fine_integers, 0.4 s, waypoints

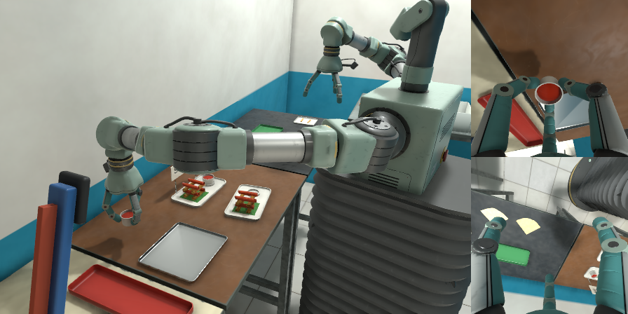R 398 -337 272, 0 0 -100, 0 100 0, 142, tips 0 -82 147, 71 41 147, -71 41 147. L 552 498 82, 0 0 -100, 37 -93 0, 36, tips 0 25 146, 23 -13 146, -23 -13 146. Base. Camera -164 933 628, 57 -71 -42, -78 -63 1
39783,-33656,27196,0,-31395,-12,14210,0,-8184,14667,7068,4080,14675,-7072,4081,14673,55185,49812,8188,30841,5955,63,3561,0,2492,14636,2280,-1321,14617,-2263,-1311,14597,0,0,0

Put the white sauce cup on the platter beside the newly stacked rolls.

39806,-33645,27185,0,-31396,-18,14210,0,-8180,14669,7068,4079,14675,-7068,4079,14675,52839,41491,10047,30847,5966,6,2118,0,2018,14488,1681,-1004,14397,-1685,-970,14385,-3,-11,-5
